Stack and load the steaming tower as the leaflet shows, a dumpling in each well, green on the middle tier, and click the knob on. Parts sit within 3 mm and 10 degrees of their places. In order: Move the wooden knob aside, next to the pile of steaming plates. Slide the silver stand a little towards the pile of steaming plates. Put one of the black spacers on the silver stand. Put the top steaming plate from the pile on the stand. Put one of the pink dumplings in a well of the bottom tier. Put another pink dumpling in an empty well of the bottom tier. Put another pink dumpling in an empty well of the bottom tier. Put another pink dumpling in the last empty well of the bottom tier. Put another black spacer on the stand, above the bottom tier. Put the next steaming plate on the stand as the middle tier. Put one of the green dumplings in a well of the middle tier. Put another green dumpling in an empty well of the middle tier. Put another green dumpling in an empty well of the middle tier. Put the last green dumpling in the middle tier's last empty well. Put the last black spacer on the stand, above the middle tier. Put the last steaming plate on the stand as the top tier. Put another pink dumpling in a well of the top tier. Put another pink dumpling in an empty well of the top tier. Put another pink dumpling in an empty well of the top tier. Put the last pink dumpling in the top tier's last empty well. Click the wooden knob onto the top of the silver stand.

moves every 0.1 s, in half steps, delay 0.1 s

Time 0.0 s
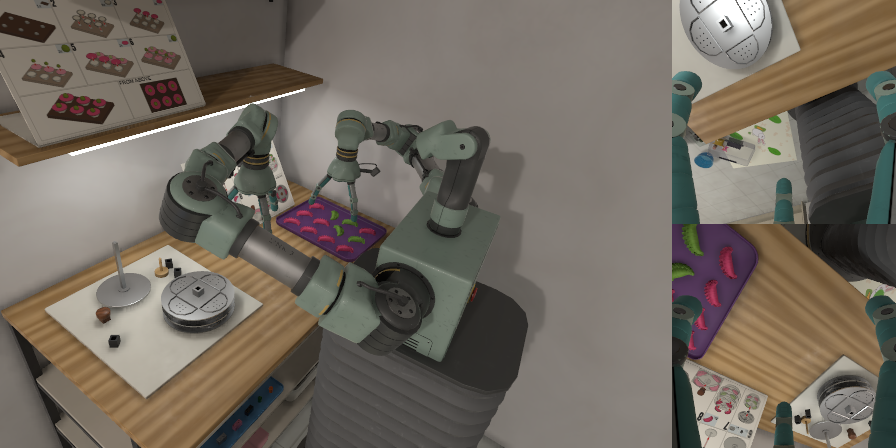C533 R524659519500600500452500412142t500418647i571541647m429541647e577621560 L470644461500600500548500588142t500582647i571459647m429459647e457594392

R501498497 L501498497
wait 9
B500500503
B501500510
B502500520
B502500530
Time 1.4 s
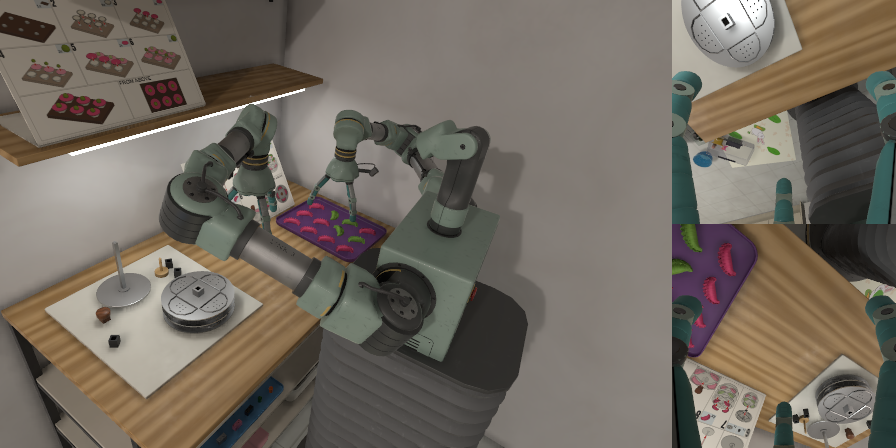C533 R521659517500600500454500411142t500418647i571541647m429541647e573621560 L469644458500600500545500589142t500582647i571459647m429459647e458594389

B503501540
B504501549
B504501558
B504501565
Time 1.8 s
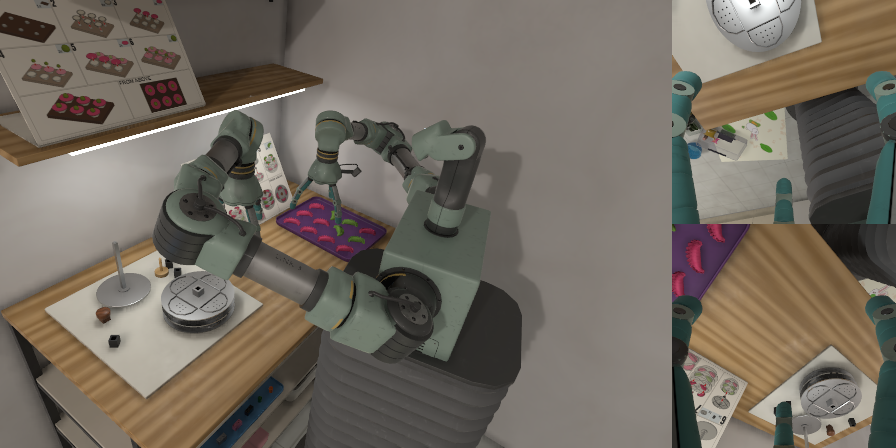C533 R508659511500600500465500406142t500418647i571541647m429541647e558621559 L464644445500600500535500594142t500582647i571459647m429459647e460595378

R503496497 B505501570
B506501575
B506501579
B506501582
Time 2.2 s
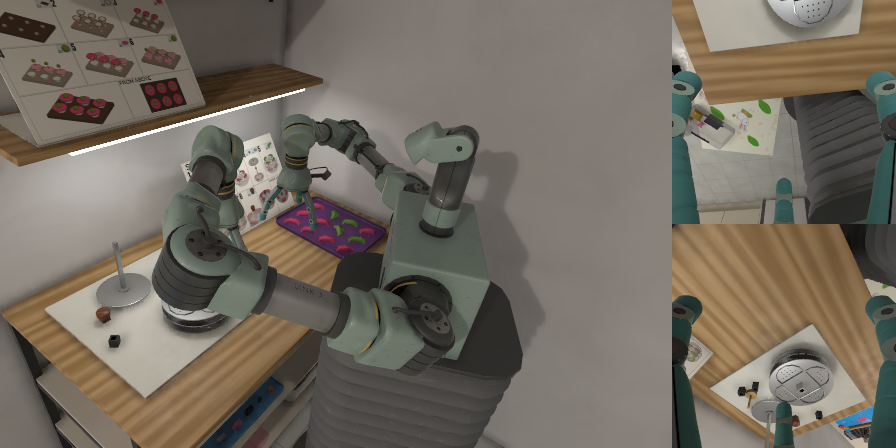C533 R488659495500600500486500401142t500418647i571541647m429541647e527621553 L458644422500600500514500599142t500582647i571459647m429459647e468595356

B506501583
B506502582
B506502580
B505501577
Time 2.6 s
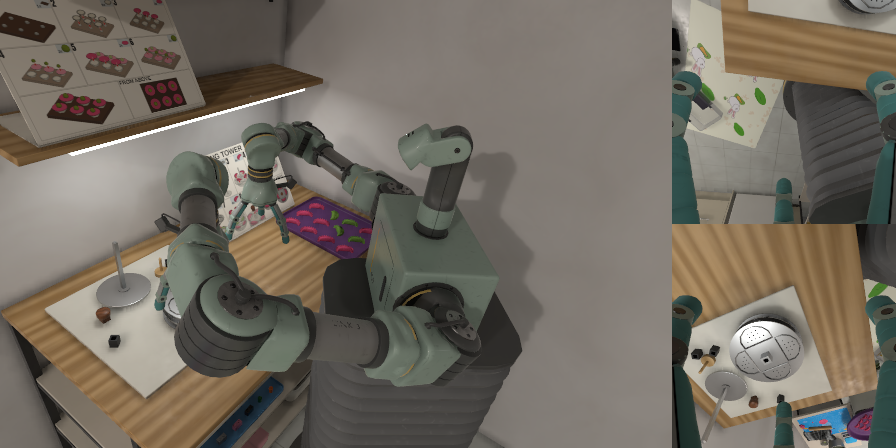C533 R469659472500600500510500401142t500418647i571541647m429541647e493621538 L458644394500600500490500599142t500582647i571459647m429459647e484595333

B505501573
B505501567
B505501561
B504501553
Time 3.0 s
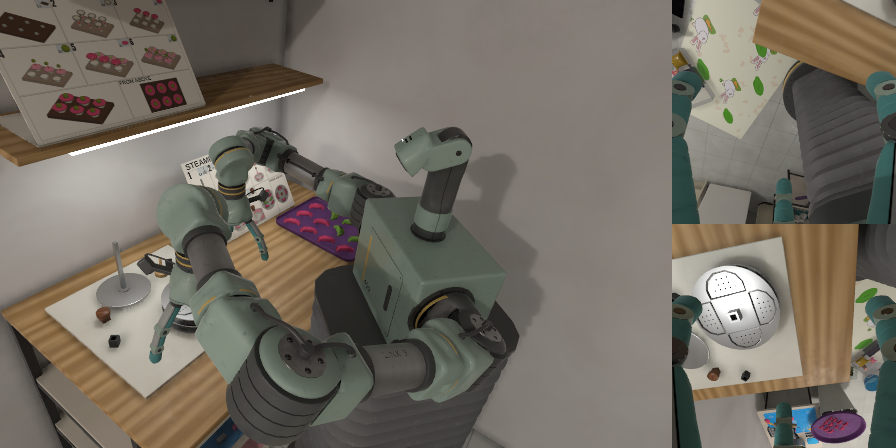C533 R458659450500600500531500405142t500418647i571541647m429541647e467621519 L463644371500600500469500595142t500582647i571459647m429459647e502594316

L504498498 B503500545
B502500535
B502500526
B501500515
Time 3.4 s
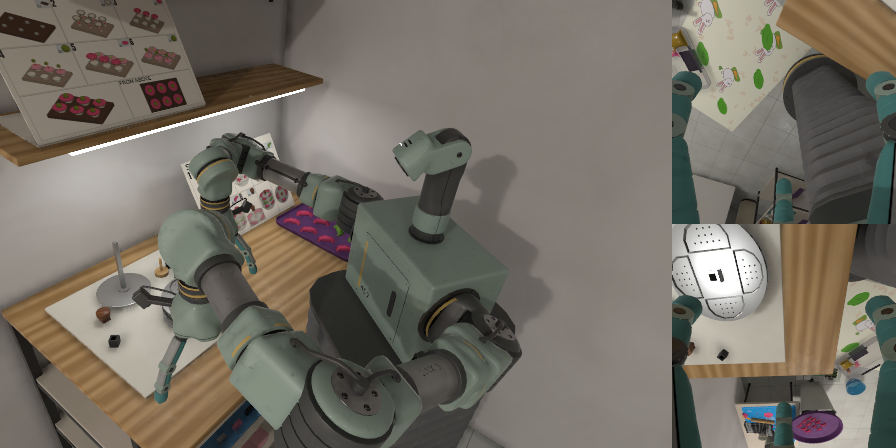C533 R454659435500600500542500409142t500418647i571541647m429541647e453621503 L469644357500600500458500591142t500582647i571459647m429459647e515595307

hold
hold
B500500500
R504504498e498508496 L504504498e498510501
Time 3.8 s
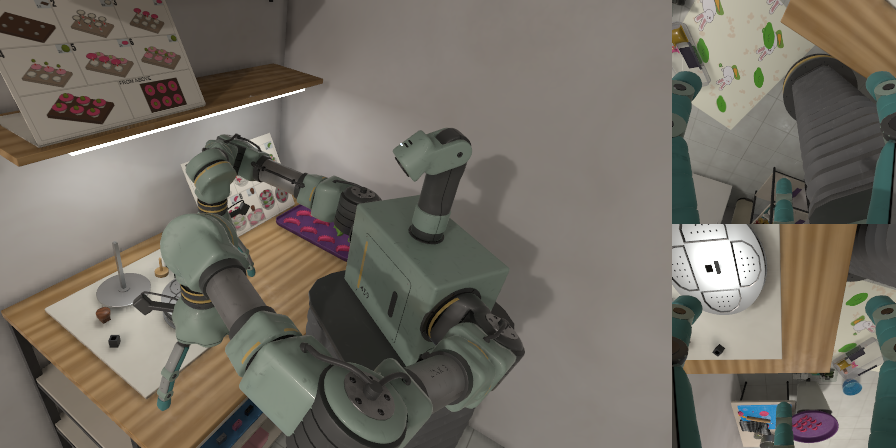C533 R453659433500600500544500410142t500418647i571541647m429541647e450621500 L470644356500600500456500590142t500582647i571459647m429459647e518594306

R504518498e498522496 L504520498e498524501
R504538498e498540496 L504538498e498542501
R502550499e499552498 L504550498e498554501
R502550499e499556498 L502550499e498556501
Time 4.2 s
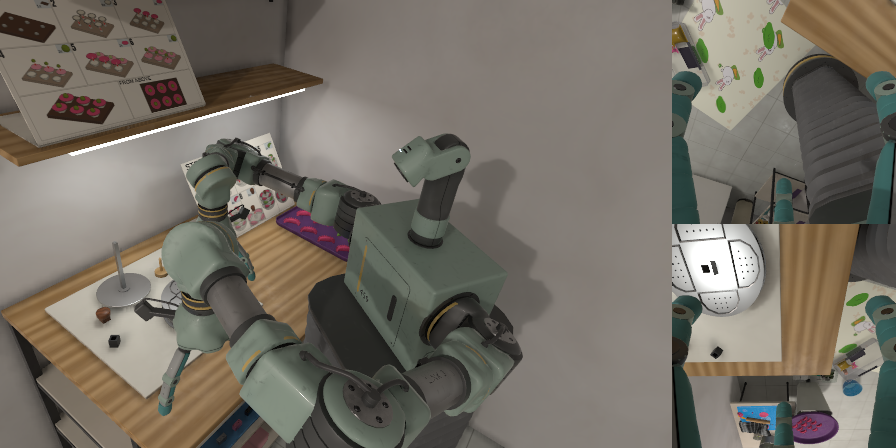C533 R453663433500600500544500410142t500418647i571541647m429541647e450624500 L470648356500600500456500590142t500582647i571459647m429459647e518597305

R502540499e498544496 L503540501e499546503
hold
hold
hold
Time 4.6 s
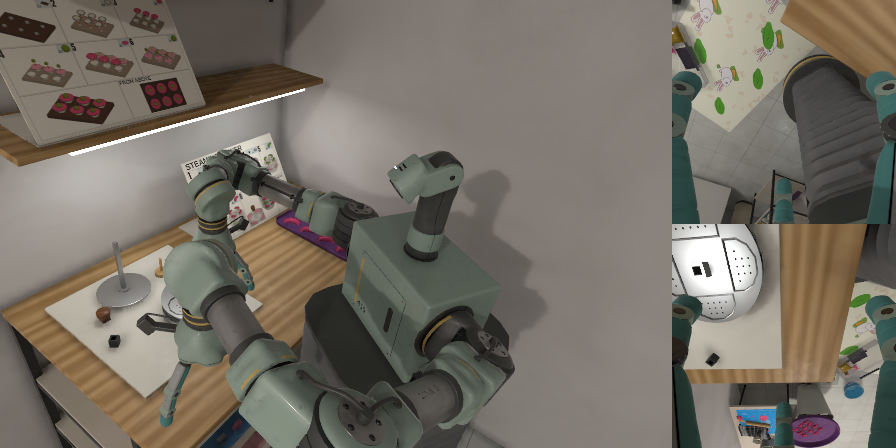C533 R453670433500600500544500410142t500418647i571541647m429541647e450631500 L470654356500600500456500590142t500582647i571459647m429459647e518605306

L504500498
hold
hold
R500498500t500501500i499500500m501500500
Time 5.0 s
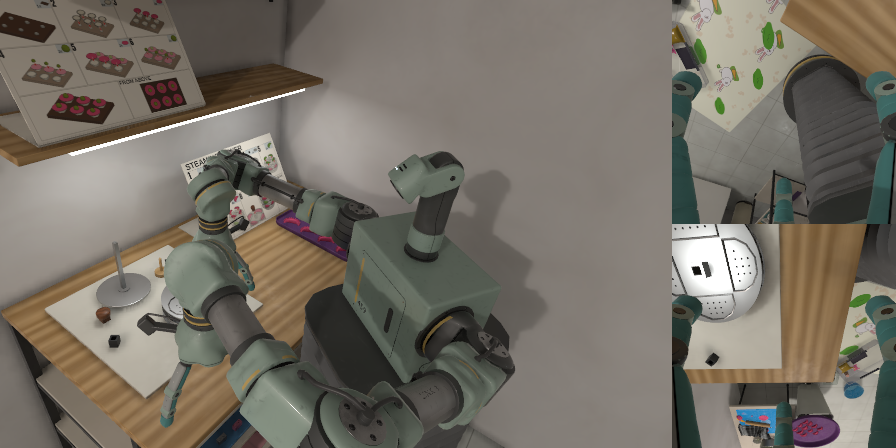C533 R453670433500600500544500410142t500418647i571541647m429541647e450631500 L470654356500600500456500590142t500582647i571459647m429459647e518605306

R482498504t500509500i492496500m508496500
R457498506t500512500i490494500m510494500
R416504509t500511500i491494500m509494500
R383510513t500507499i491495499m509495499
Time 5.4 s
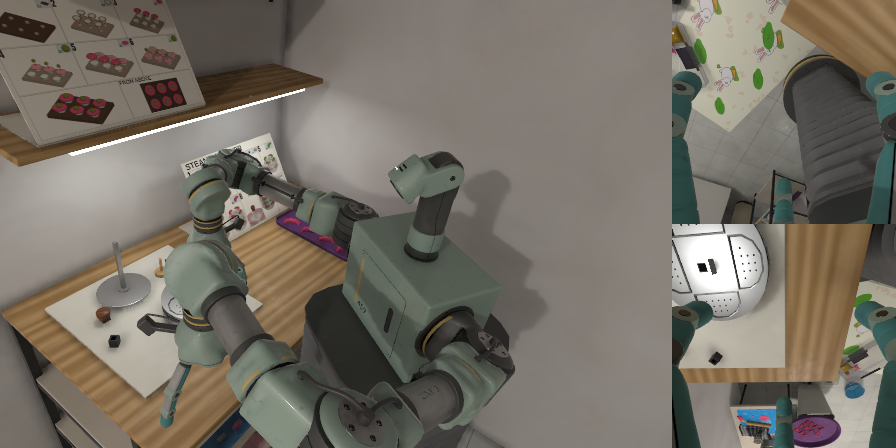C533 R449670434500600500544500410127t500429647i562536647m438536647e451631501 L470655356500600500456500590142t500582647i571459647m429459647e518605306

R359528517t500506500i491495500m509495500
R345544521t500505500i491495500m509495500
R342562520t500506500i490494500m510494500
R342574520t500507500i490494500m510494500
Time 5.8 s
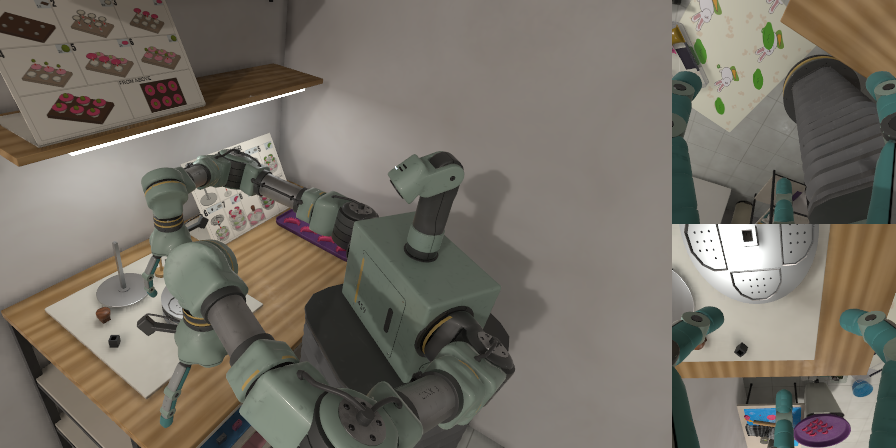C533 R426675437501600500544499410105t500437647i551530647m449530647e451632501 L470655356500600500456500590142t500582647i571459647m429459647e518605306

R347582520t500508500i490494500m510494500
R349586519t500508500i490494497m510494497
R355590519t500508500i490494493m510494493
R363594517t500508500i490494489m510494489
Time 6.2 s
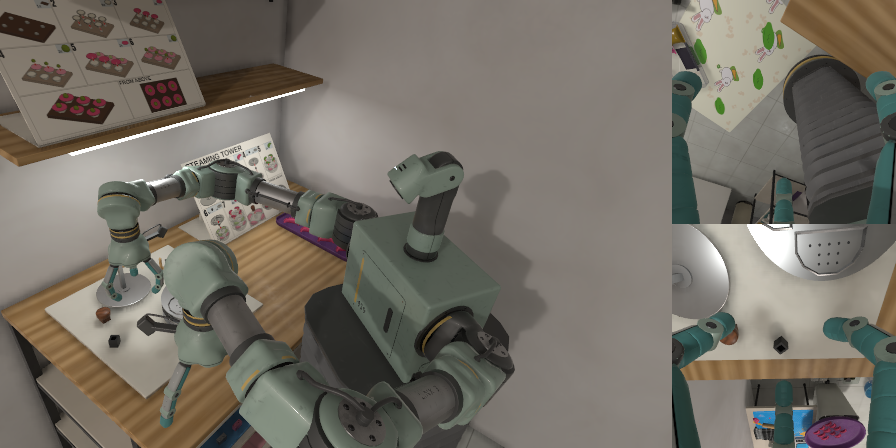C533 R400689441502600500544499410078t500446647i538522645m462522645e447636494 L470655356500600500456500590142t500582647i571459647m429459647e518605306

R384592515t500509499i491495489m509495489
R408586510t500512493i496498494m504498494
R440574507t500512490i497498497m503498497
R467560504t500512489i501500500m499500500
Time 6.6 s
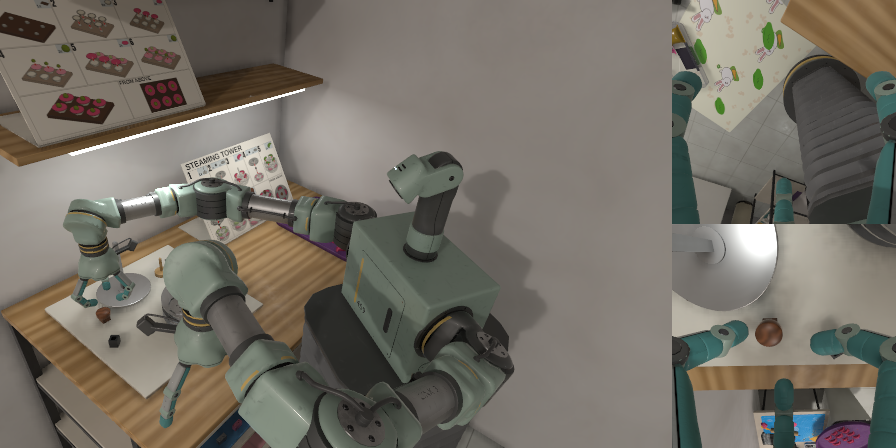C533 R381704443502600500544499410054t500460642i528516634m472516634e443643480 L470655356500600500456500590142t500582647i571459647m429459647e518605306

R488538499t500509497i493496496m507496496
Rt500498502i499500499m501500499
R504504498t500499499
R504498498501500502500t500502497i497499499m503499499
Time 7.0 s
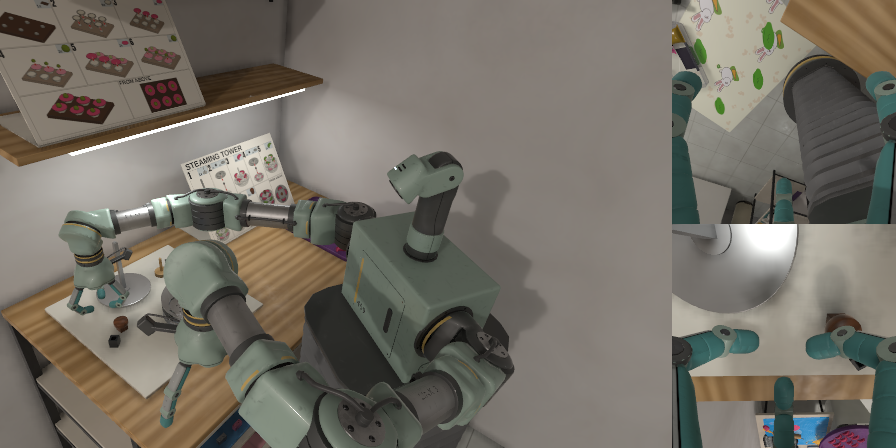C533 R378710444501600500544500410046t500467637i525515632m475515632e442647473 L470655356500600500456500590142t500582647i571459647m429459647e518605306

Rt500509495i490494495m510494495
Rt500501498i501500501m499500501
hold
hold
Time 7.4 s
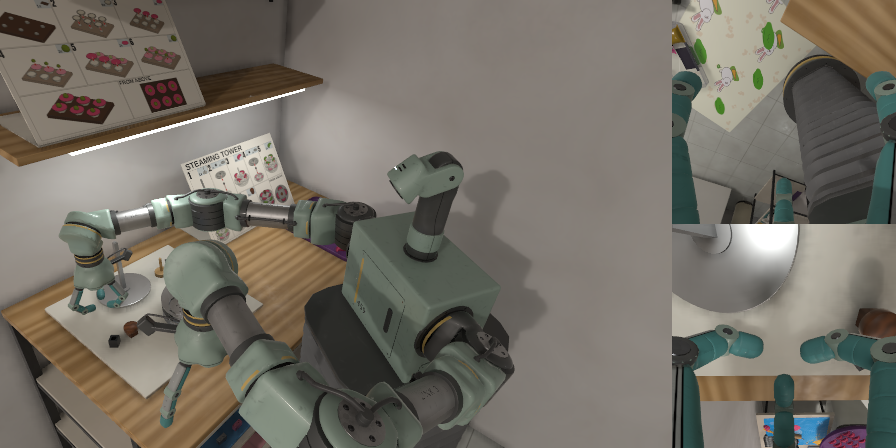C533 R377710444500600500544500410037t500471633i522513631m478513631e442647473 L470655356500600500456500590142t500582647i571459647m429459647e518605306

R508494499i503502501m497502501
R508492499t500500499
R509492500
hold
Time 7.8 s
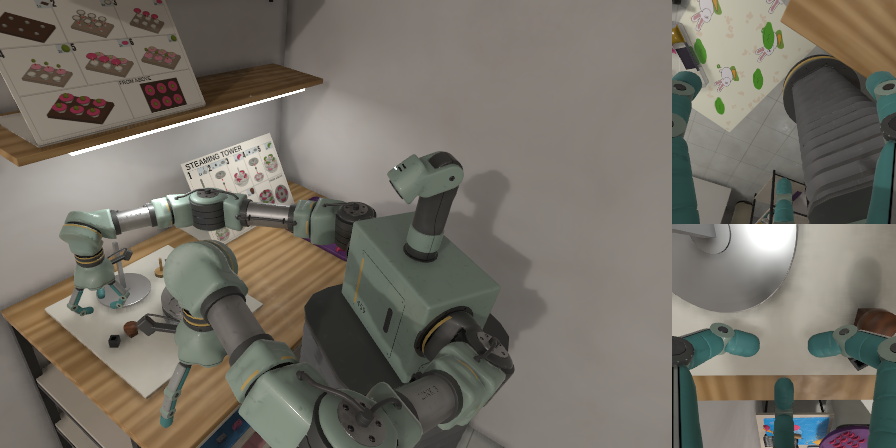C533 R378710444500600500544500410045t500469633i526515633m474515633e442647474 L470655356500600500456500590142t500582647i571459647m429459647e518605306

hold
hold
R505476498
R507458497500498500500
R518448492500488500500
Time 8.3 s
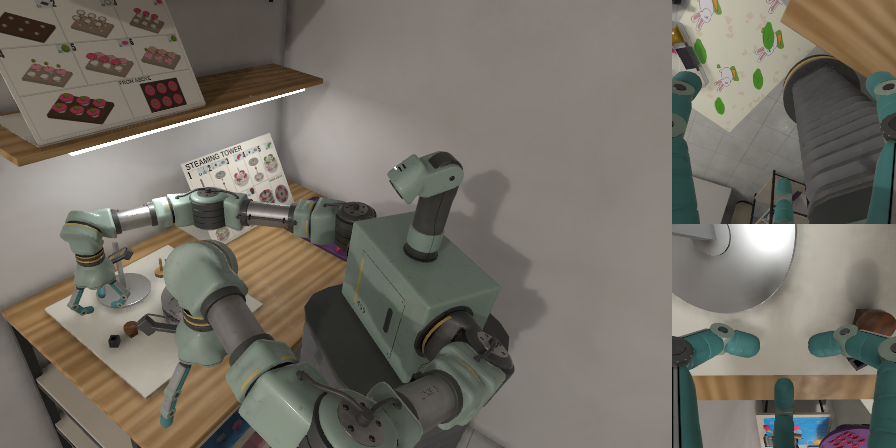C533 R378709444500600500544500410045t500470632i526515633m474515633e442646474 L470655356500600500456500590142t500582647i571459647m429459647e518605306

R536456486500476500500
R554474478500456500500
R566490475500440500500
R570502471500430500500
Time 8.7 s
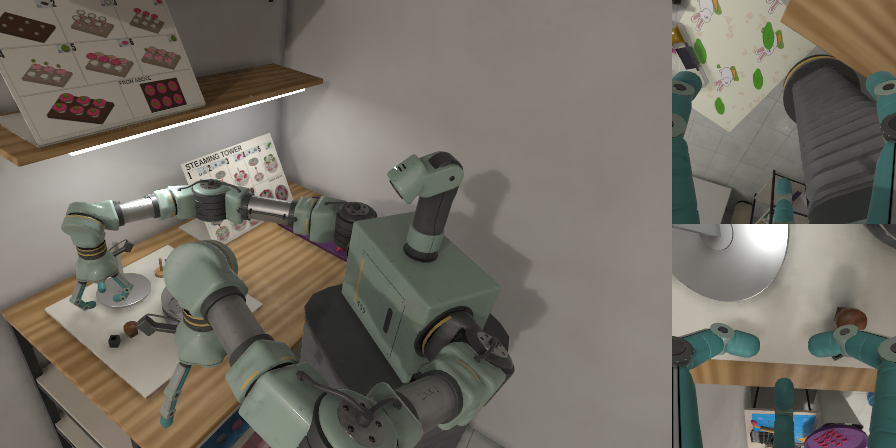C533 R382703442500600500554500416045t500470632i526515633m474515633e443643479 L470655356500600500456500590142t500582647i571459647m429459647e518605306

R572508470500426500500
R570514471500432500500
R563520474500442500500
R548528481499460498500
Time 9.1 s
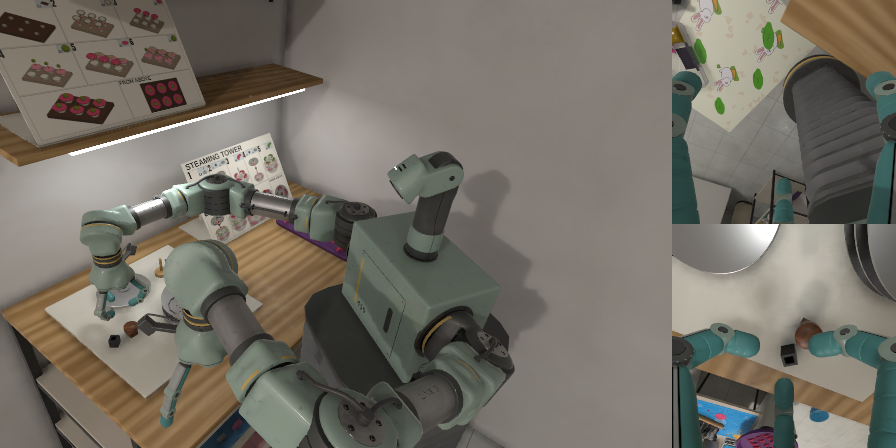C533 R393704437499600500583501444045t500470632i526515633m474515633e444643486 L470655356500600500456500590142t500582647i571459647m429459647e518605306

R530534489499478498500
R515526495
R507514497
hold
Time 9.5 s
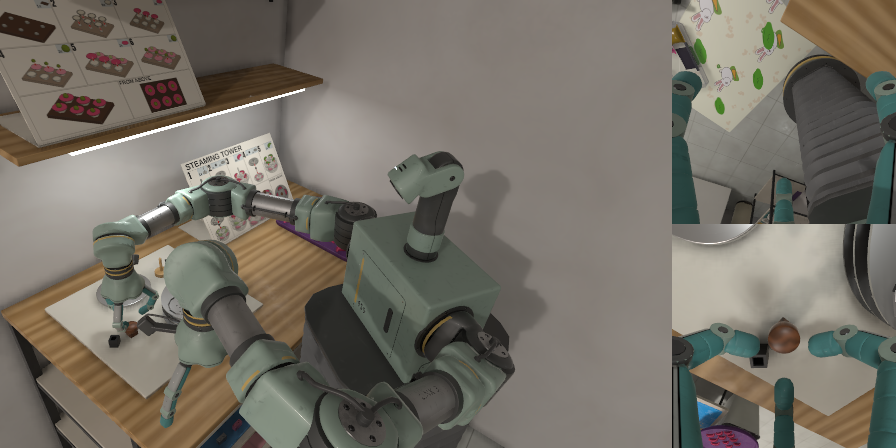C533 R399709434500600500591500459045t500470632i526515633m474515633e445646488 L470655356500600500456500590142t500582647i571459647m429459647e518605306

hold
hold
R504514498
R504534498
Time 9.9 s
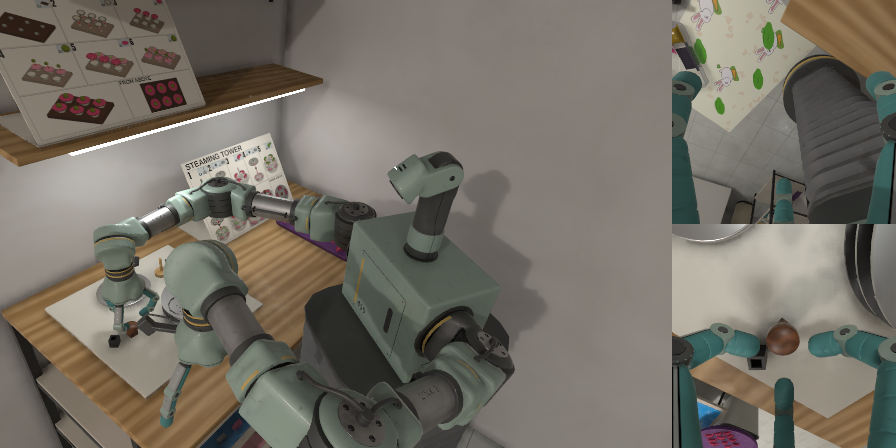C533 R399710434500600500591500459045t500470632i526515633m474515633e445646488 L470655356500600500456500590142t500582647i571459647m429459647e518605306

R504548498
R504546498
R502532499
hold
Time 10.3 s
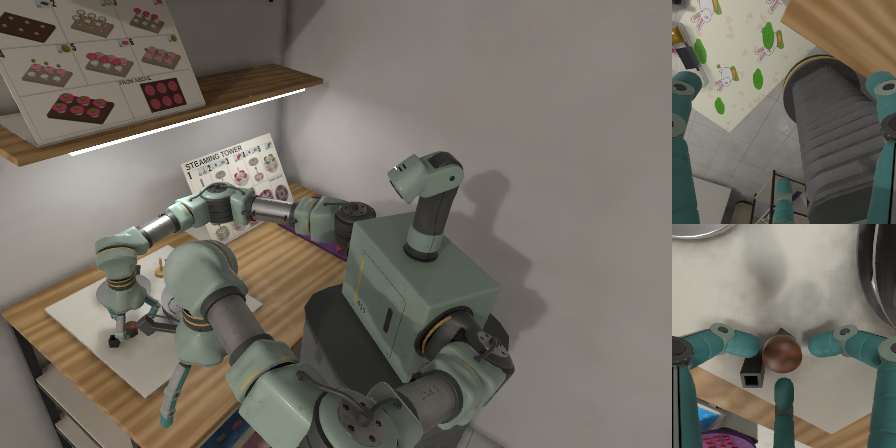C533 R399718434500600500591500459045t500470632i526515633m474515633e445650487 L470655356500600500456500590142t500582647i571459647m429459647e518605306

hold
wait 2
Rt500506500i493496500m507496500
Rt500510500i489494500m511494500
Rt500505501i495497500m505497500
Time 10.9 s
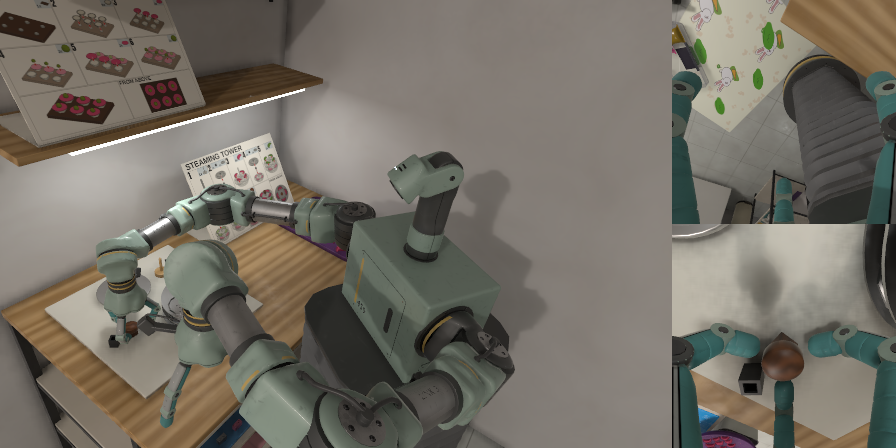C533 R399719434500600500591500459042t500471632i525515633m475515633e445651487 L470655356500600500456500590142t500582647i571459647m429459647e518605306

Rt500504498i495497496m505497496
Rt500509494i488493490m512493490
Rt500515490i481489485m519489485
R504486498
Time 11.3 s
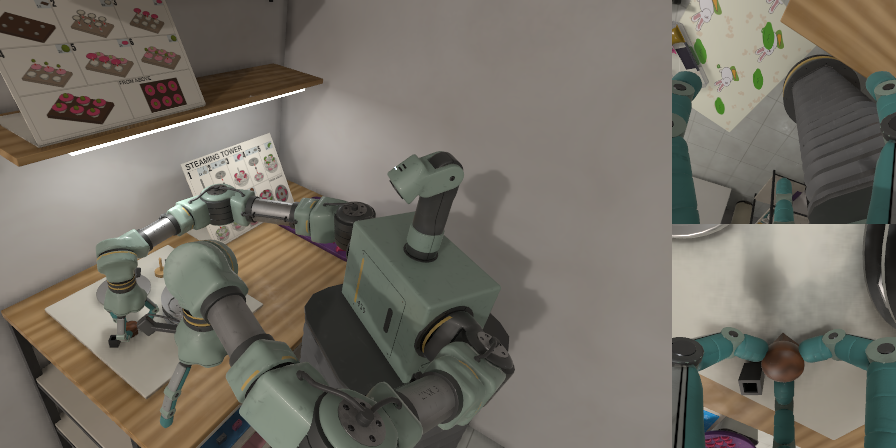C533 R399719434500600500591500459028t500477632i519511631m481511631e445651487 L470655356500600500456500590142t500582647i571459647m429459647e518605306

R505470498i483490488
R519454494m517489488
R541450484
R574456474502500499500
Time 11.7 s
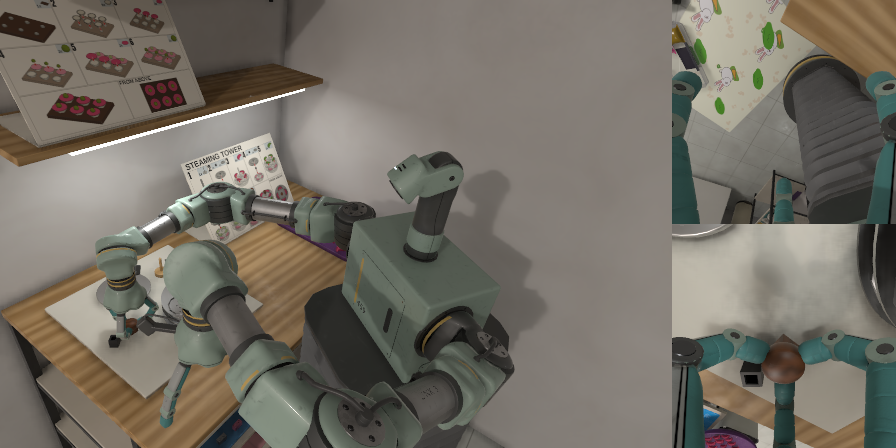C533 R399716433500600500591500459027t500478631i518511630m482511630e445649487 L470655356500600500456500590142t500582647i571459647m429459647e518605306

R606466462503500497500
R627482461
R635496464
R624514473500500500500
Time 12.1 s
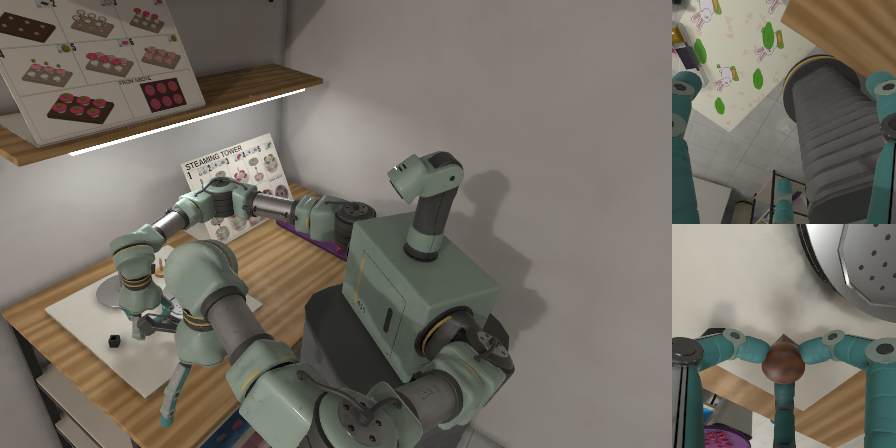C533 R414710428501600501591500459027t500478631i518511630m482511630e446647490 L470655356500600500456500590142t500582647i571459647m429459647e518605306

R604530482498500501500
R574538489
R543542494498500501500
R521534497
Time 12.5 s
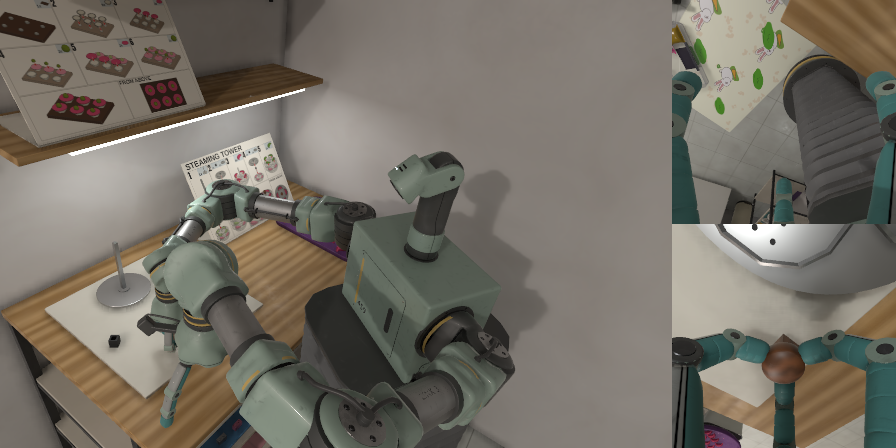C533 R431714424500600501591500459027t500478631i518511630m482511630e447651492 L470655356500600500456500590142t500582647i571459647m429459647e518605306

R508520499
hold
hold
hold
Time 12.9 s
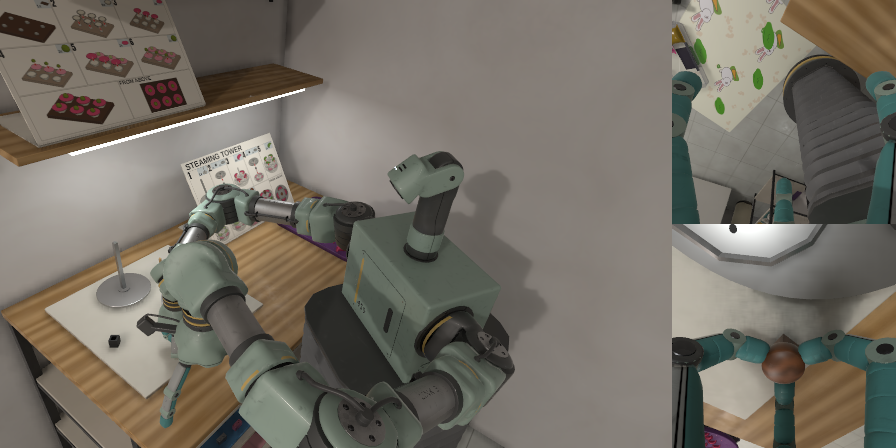C533 R433719424500600500591500459027t500478631i518511630m482511630e448654493 L470655356500600500456500590142t500582647i571459647m429459647e518605306

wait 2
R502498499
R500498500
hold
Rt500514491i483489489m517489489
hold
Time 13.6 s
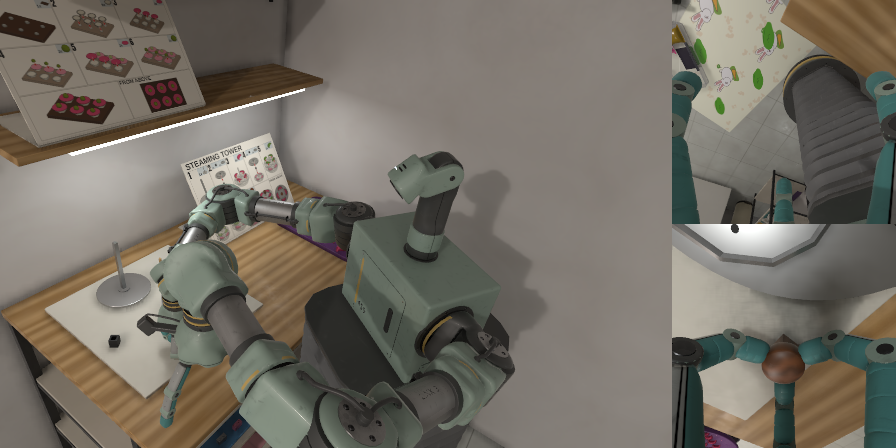C533 R433719424500600500591500459027t500478631i518511630m482511630e448654493 L470655356500600500456500590142t500582647i571459647m429459647e518605306

hold
Rt500507496i491494495m509494495
Rt500500499i499500500m501500500
Rt500499500i501501500m499501500
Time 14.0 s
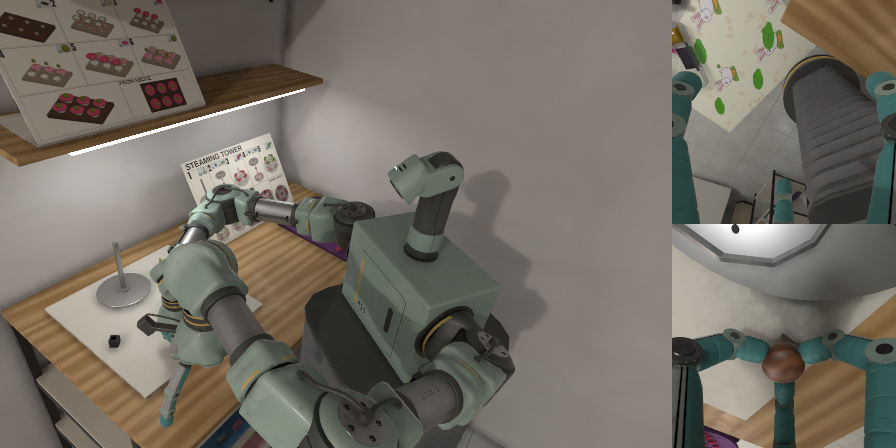C533 R433719424500600500591500459027t500478631i518511631m482511631e448654493 L470655356500600500456500590142t500582647i571459647m429459647e518605306

Rt500498499i502501499m498501499
Rt500497500i502501499m498501499
Rt500494501i505503500m495503500
Rt500494501i506503501m495503501
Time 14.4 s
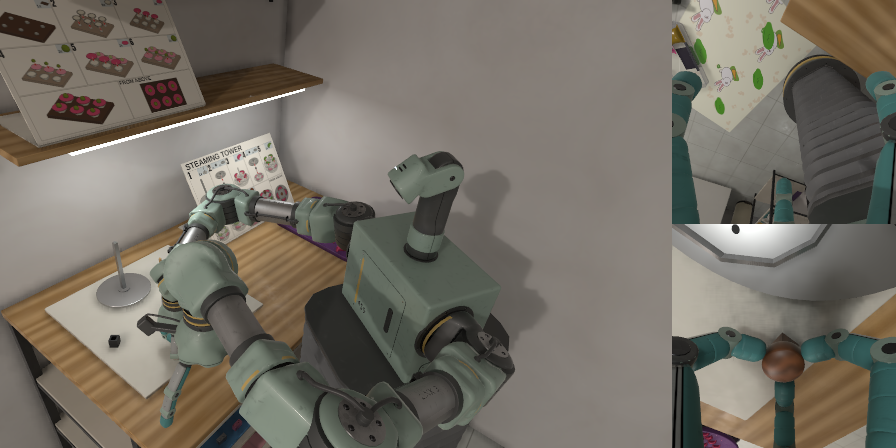C533 R433719424500600500591500459034t500475631i521513631m479513631e448654493 L470655356500600500456500590142t500582647i571459647m429459647e518605306

Rt500496501m496502501
Rm497501501
Ri501500501
R502486499
R502466499
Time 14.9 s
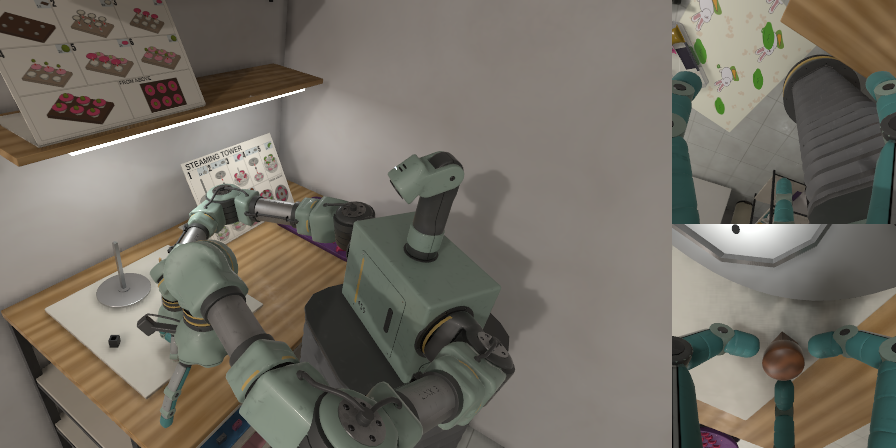C533 R433719424500600500591500459045t500469632i526515632m474515632e448654493 L470655356500600500456500590142t500582647i571459647m429459647e518605306

R493438510498508501500
R479414527495524502500
R461404550488544503500
R448412576484564503500
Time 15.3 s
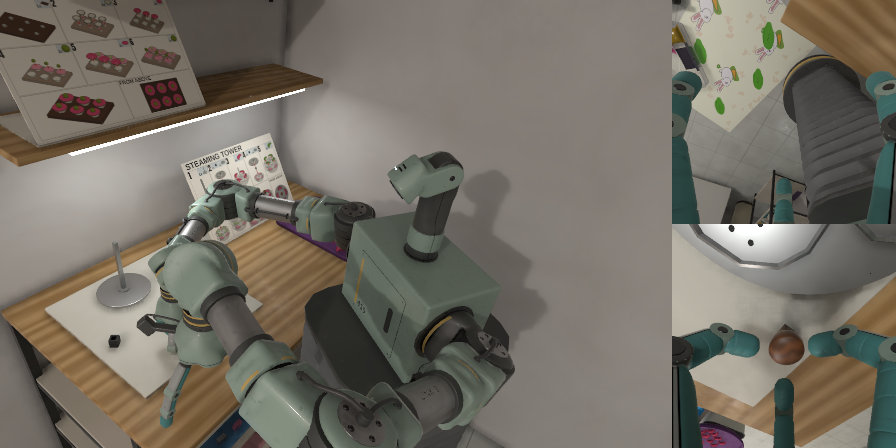C533 R432711425499600499589500455045t500469632i526515633m474515632e448650495 L470655356500600500456500590142t500582647i571459647m429459647e518605306

R440430592478576505500
R438452602476584504500
R440468606472584506500
R442480609468584506500
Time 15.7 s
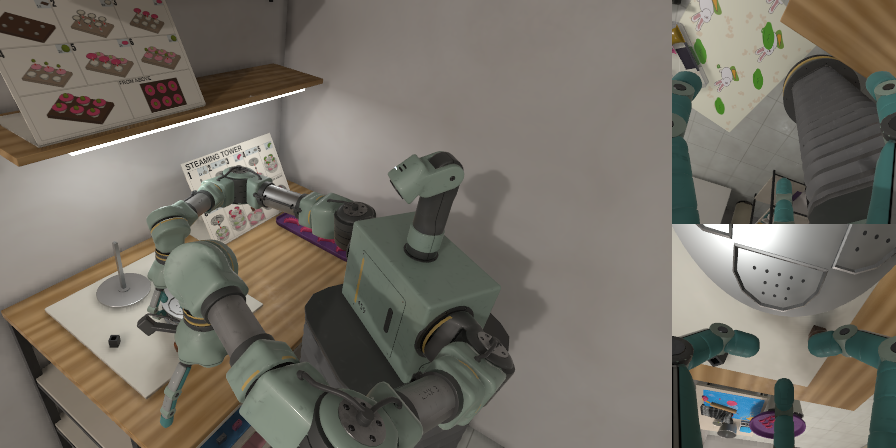C533 R422699439495599489566495425045t500469632i526515633m474515632e455646509 L470655356500600500456500590142t500582647i571459647m429459647e518605306

R442488609464582507500
R439492608461582506500
R435494606460580503500
R429496602459580496500
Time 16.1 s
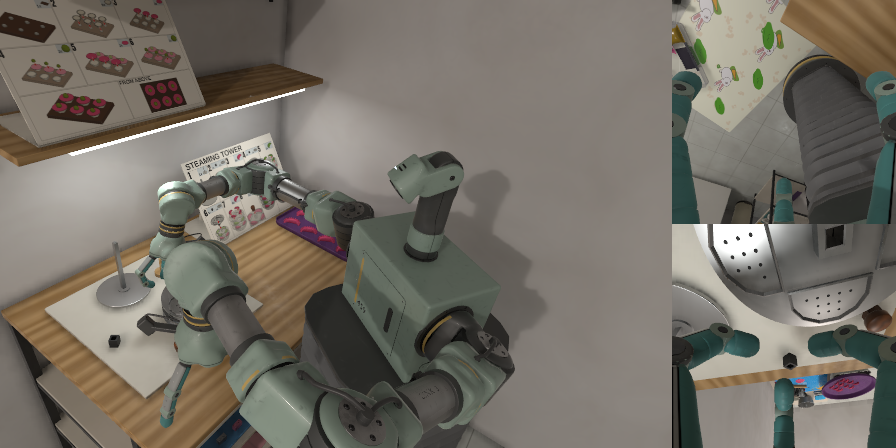C533 R412697456483595475524480405045t500469632i526515633m474515632e467647525 L470655356500600500456500590142t500582647i571459647m429459647e518605305

R421498592458578490500
R411502579460576483500
R404506560464568479500
R404512536472556477500
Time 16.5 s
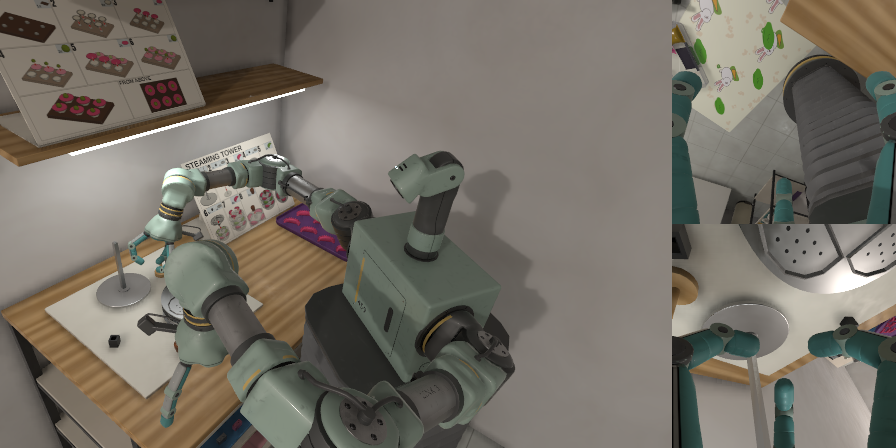C533 R397697473472588462475456414045t500469632i526515633m474515632e474647531 L470655356500600500456500590142t500582647i571459647m429459647e518605305

R418518513481540482500
R441522496491524489500
R467520491496514495500
R486512493499506498500
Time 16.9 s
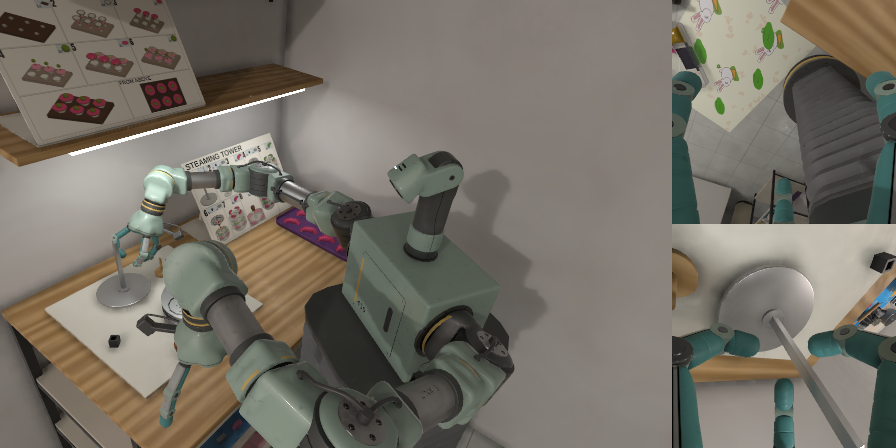C533 R384700476473587458454450427045t500469632i526515633m474515632e468651524 L469655356500600500456500590142t500582647i571459647m429459647e518605305

hold
hold
hold
hold
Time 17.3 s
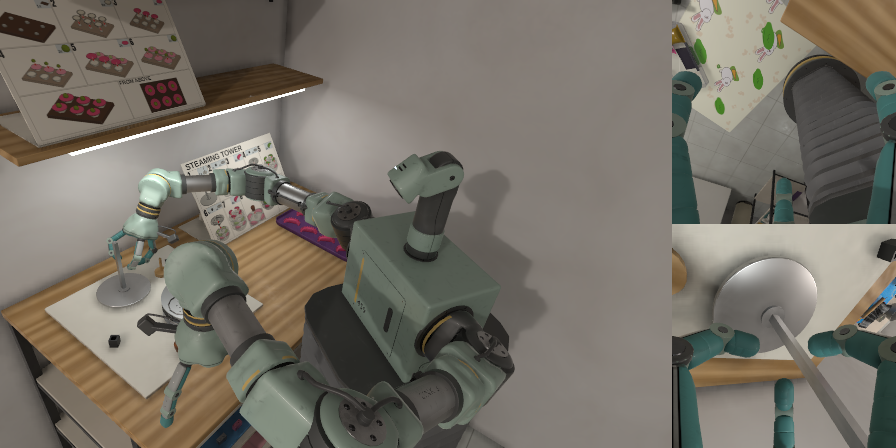C533 R382702476472587459451450428045t500469632i526515633m474515632e466652523 L470655356500600500456500590142t500582647i571459647m429459647e518605305

Rt500508501i494496503m506496503
Rt500510506
Rt500509506i493496503m506496503
Rt500511503i494497502m506497502
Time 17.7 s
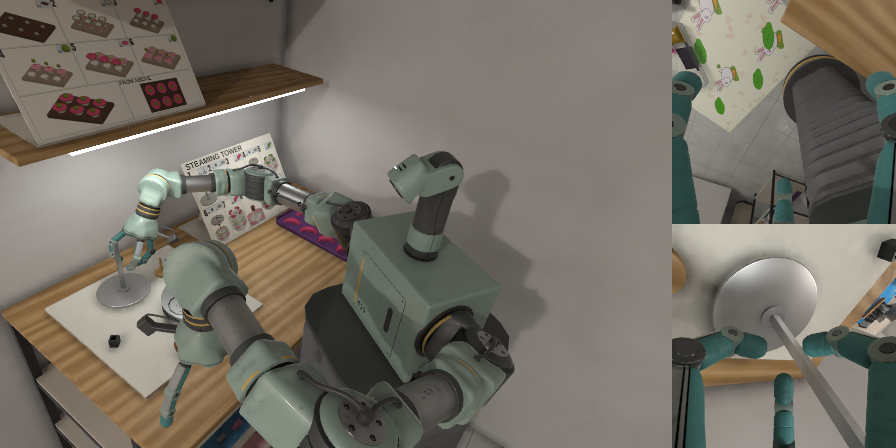C533 R382702475472587459451450428033t500477636i522512635m478512635e466652522 L470655356500600500456500590142t500582647i571459647m429459647e518605305

Rt500514500i497499503m504498503
Rt500515498i500500503m501499503
Rt500512498i502501504m499501504
Rt500507500i503502504m497502504
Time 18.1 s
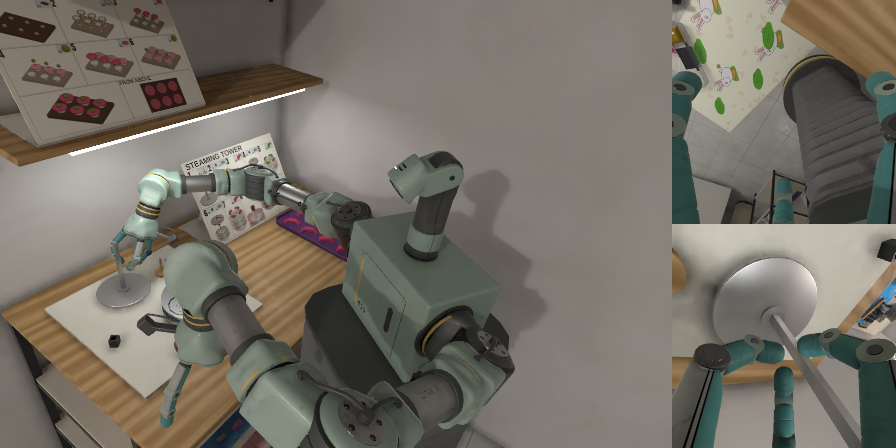C533 R382702475472587459451450428017t500494637i519511639m481510639e466652522 L470655356500600500456500590142t500582647i571459647m429459647e518605305

Ri503502504m497502504
Rt500500502i504502504m496502504
Rt500499503i504502504m496502504
Rt500497504i503502503m496502503
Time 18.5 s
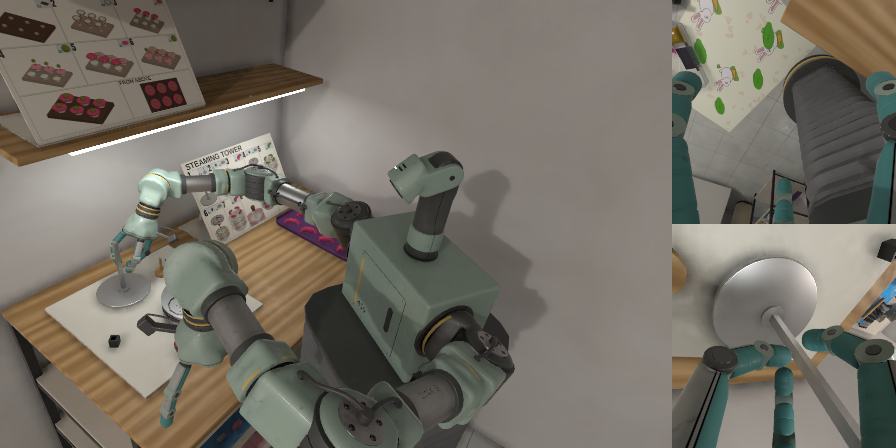C533 R382702475472587459451450428021t500498638i524514645m477513644e466652522 L470655356500600500456500590142t500582647i571459647m429459647e518605305

Rt500495505
Rt500494506
R499504494
R492520488t500497502
R487534482500498500500
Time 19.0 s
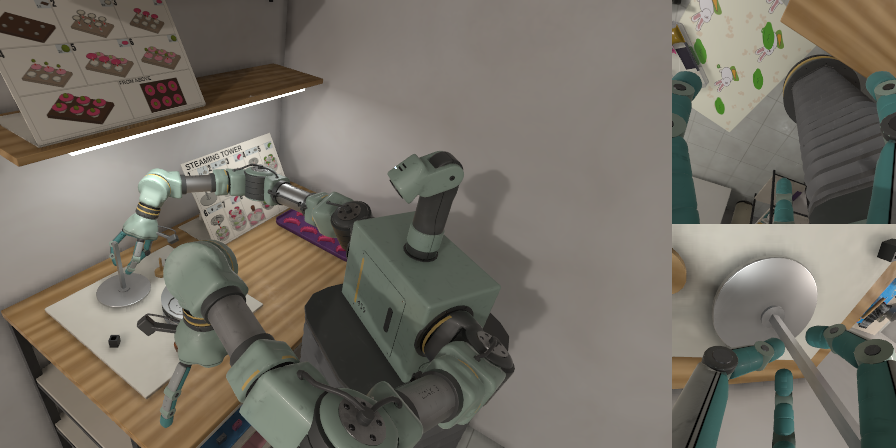C533 R382702475472587459451450428030t500491646i526515647m474515646e466652522 L470655356500600500456500590142t500582647i571459647m429459647e518605305

R487540480
R490532483
R497518488
hold
